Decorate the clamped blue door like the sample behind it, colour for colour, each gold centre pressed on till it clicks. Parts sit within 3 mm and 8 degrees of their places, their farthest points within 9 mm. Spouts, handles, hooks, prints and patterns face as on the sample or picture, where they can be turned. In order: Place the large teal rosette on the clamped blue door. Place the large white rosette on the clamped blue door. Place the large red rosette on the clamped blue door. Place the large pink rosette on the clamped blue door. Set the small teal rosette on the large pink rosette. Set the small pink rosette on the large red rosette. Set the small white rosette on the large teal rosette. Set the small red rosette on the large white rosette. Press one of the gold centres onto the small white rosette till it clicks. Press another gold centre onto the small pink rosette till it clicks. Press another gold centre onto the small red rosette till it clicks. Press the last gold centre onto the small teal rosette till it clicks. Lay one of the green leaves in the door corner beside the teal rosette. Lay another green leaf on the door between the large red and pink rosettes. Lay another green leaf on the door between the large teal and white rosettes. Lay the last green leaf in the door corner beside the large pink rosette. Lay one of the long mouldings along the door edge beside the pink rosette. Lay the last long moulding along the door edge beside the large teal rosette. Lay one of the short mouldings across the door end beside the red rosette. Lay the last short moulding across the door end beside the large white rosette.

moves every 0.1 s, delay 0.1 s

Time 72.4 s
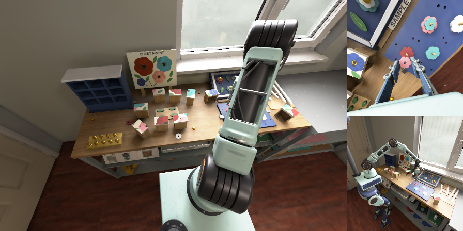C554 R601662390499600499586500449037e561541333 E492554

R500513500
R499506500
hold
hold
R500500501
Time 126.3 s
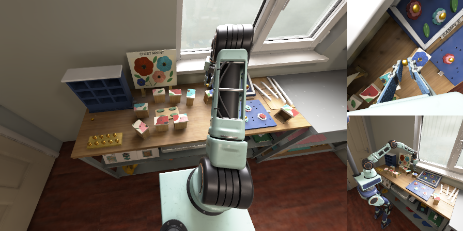C554 R566646423503599510593500463019e542541339 E492554

R545492476
R546496476
R546499476
R545501476
R544503476
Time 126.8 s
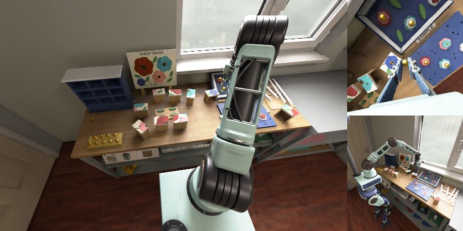C554 R591644410503600509593500463019e554536332 E492554

R545504476500500499500
R545505476
R545507475
R545508476
R545508476
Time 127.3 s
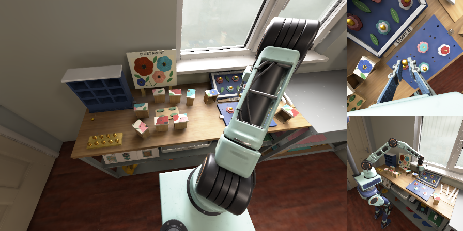C554 R616647396504599509593500463019e567537327 E492554

R544509476
R545509476
R545509476
R544510477
R543513477
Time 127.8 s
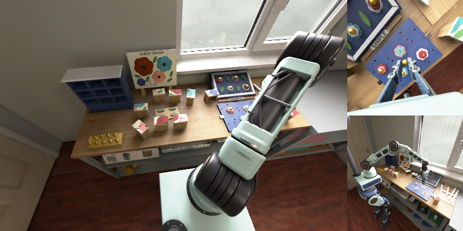C554 R640653383504600509593500463019e582543322 E492554

R537522480
R528530485
R515528492
R505521498
R500511500
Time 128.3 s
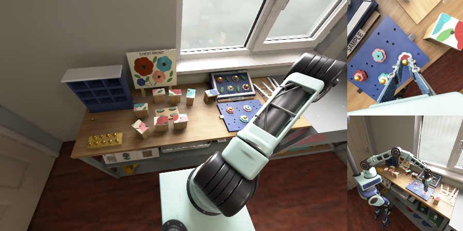C554 R653666377504599509593500463019e591554321 E492554

R499505501
hold
R500500500
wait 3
R500502499
R500504499
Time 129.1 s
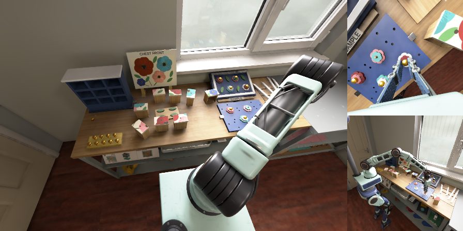C554 R653667377504599509593500463019e591555321 E492554

R500506499
R500507500
R500507500
R500507500
R500508499
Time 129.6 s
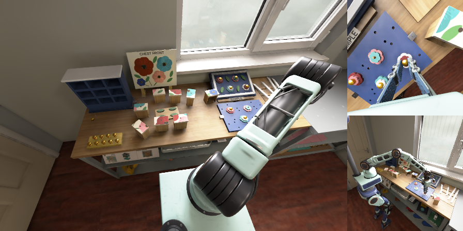C554 R653670376504599509593500463019e592557321 E492554

R499508499
R498510498
R498513498
R498517497
R497519497
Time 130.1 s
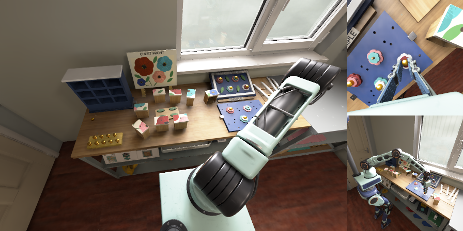C554 R653672377505599510593499463019e592557322 E492554

hold
hold
R498510498
R499503499
R499502499
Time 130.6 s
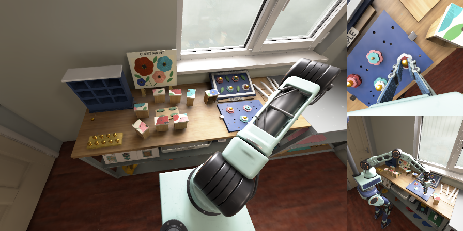C554 R653672376504599510593500463019e592557321 E492554

hold
hold
R500499499
R500497499
hold
hold
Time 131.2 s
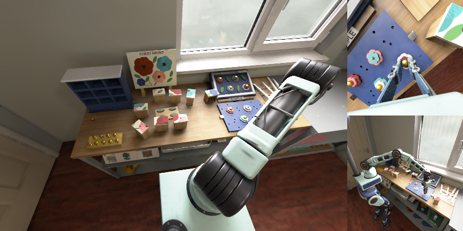C554 R653672376504599510593500463019e592557321 E492554

R500499500500500500500
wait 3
R500499500500500500510
R500499500500500500508
hold
hold
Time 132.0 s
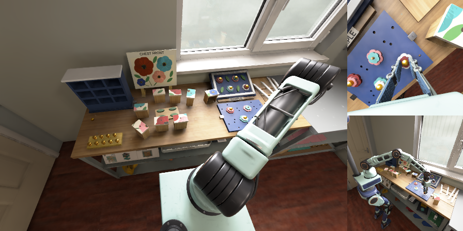C554 R653671376504599510593499463027e592557321 E492554

R499496500
R499485499
R495472499500499501500
R486462500500498500500
R474462500501497500500
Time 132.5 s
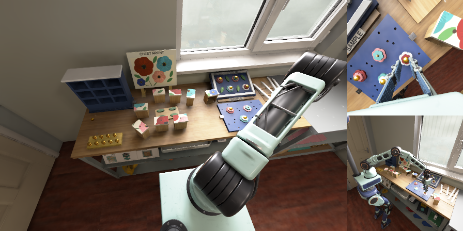C554 R650660376504599510593500464027e588548319 E492554

R461469500501495500500
R453478500501493500500
R449485500501493500500
R447491499501493500500
R447496499501492500500
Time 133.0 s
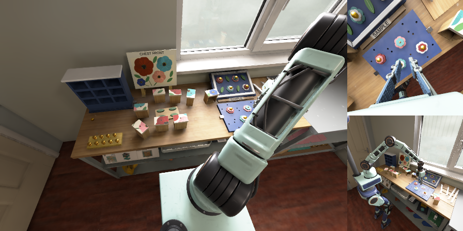C554 R625649376504599514597500476027e574528314 E492554

R447498500501492500500
R446499500502493500500
R446500500502493501503
R447501500501493501500
R447501500501492500500
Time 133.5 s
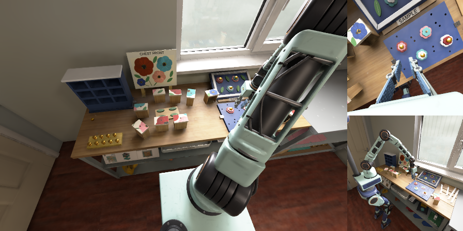C554 R592649376502598518600500491030e561518310 E492554

R446500500502492500500
R446500500502493501500
R446501500502493501500
R447501500502493501500
R447500499501493501500
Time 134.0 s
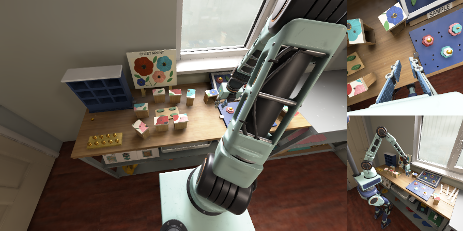C554 R565649375499598522600500504030e549512307 E492554

R447500500501492500500
R446501500502492500500
R446500500502493501500
R447500499502493501500
R446501499502492501500
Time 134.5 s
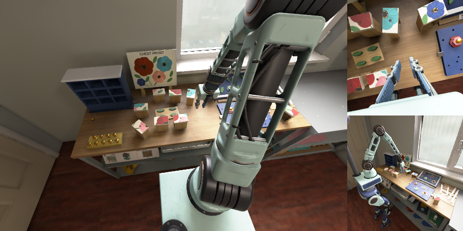C554 R536649375496597524598499517030e537510306 E492554

R446501500502492501500
R447500500501493501500
R446500500502493501500
R445500499502492501500
R446501499502492501500
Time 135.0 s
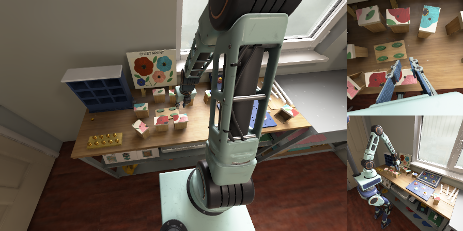C554 R506649374492596527595499532030e523510306 E492554

R446501500502492501500
R446501499501493502500
R446500499502493502503
R446500499502492501500
R446500499502492501500
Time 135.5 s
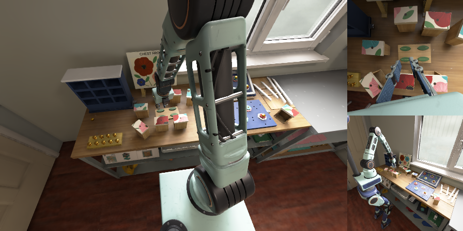C554 R476649374486595528589500545033e509513307 E492554

R447500500502493501500
R447500500502493502500
R446500500502493502500
R447500499501493501500
R446500499501492501500
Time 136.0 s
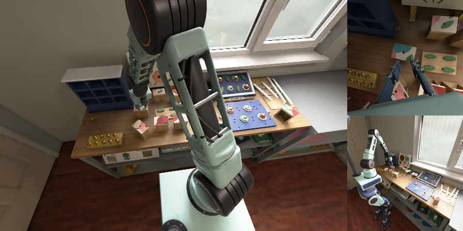C554 R446650374481594529582500557033e495518306 E492554

R446500499502492502500
R446500499502492502500
R447501499502493502500
R447501500502493502500
R447500499502492502500
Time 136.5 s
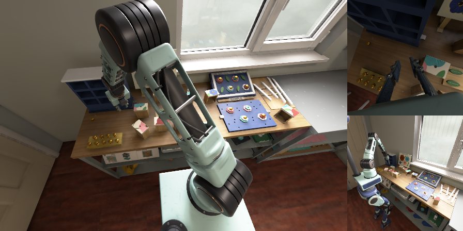C554 R417650373475592528574499568033e482527307 E492554

R446500499502492502500
R447501499501493502500
R447502499501493502500
R447504500502493503500
R447507499502492503500
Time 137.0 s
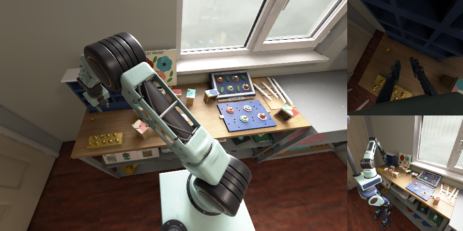C554 R387651373468591526563500577033e470541310 E492554

R448512500502493502500
R451519500501493502500
R456527499501494502500
R468536501501496502500
R478539500501497502500
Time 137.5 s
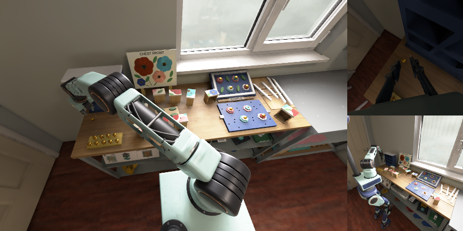C554 R362663372463590524554500584033e458569312 E492554

R490532501
R497521501
R500510500
R501504500
hold
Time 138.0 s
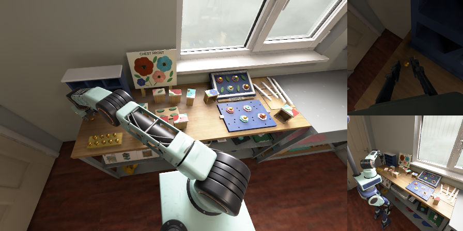C554 R360674372462589524553500585033e456578313 E492554

R500501501
hold
hold
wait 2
R500503500
R500505500
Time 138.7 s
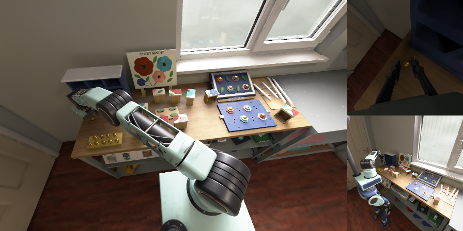C554 R360674372462589524553500585033e456579313 E492554

R499506500
R499505501
R500506500
R500506500
R500506500
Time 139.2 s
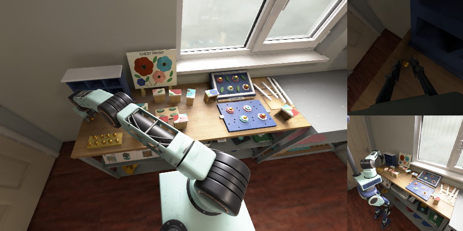C554 R360677372462589524553500585033e456582313 E492554

R500505500
R500505500
R500506500
R500506500
R500506500500499500503
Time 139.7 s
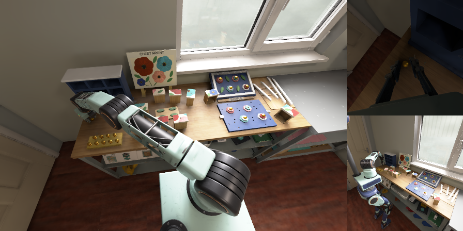C554 R360680373462589524553500585033e455585313 E492554

R500500500500500500503
hold
hold
hold
hold
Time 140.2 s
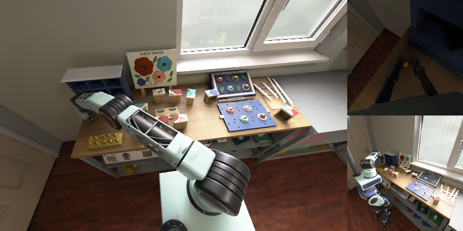C554 R360680373462589524553500585036e456584313 E492554

hold
R500499500
R500498500500499500474
hold
R500500500500500500500
R500500500
hold
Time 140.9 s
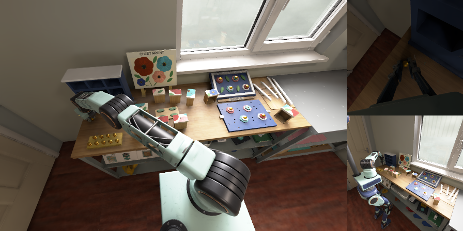C554 R360679373462589524552500585019e456584313 E492554

hold
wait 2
R500489500
R502476500
R510462501500501500500
R520456502500503500500
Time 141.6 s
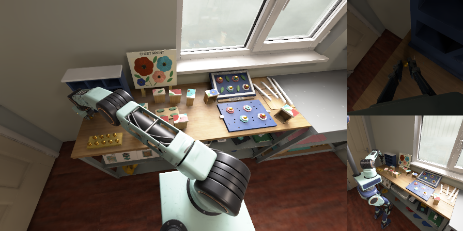C554 R361670373461589524553500585019e457573313 E492554

R531458502500505500500
R540466502499506499500
R547475503499506499500
R551481505499507499500
R553487505500507499500
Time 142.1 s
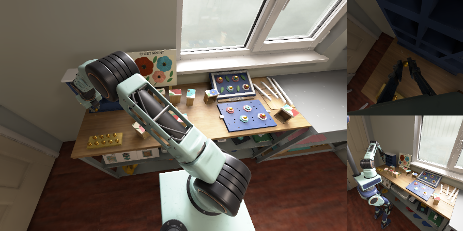C554 R384652375464589528562500578019e469543311 E492554

R553491504500507499500
R554495504499507499500
R555497505499508499500
R554499504500508499500
R554499504500507499500
